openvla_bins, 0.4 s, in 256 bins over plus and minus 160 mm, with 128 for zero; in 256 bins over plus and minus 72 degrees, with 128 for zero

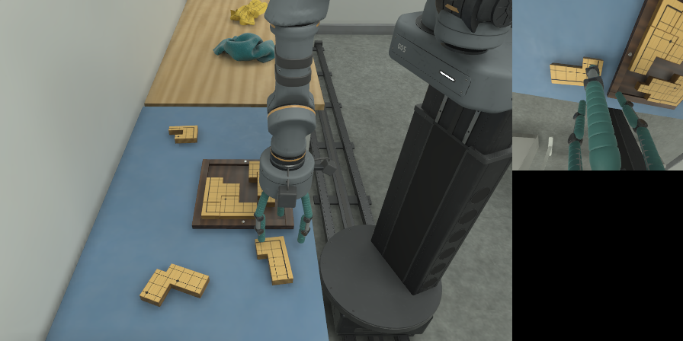R 54 125 820, -1 74 68, -85 -36 38, 82. Base. Camera 694, 1 -74 -67

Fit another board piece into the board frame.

132 153 105 128 152 149 162 128 128 128
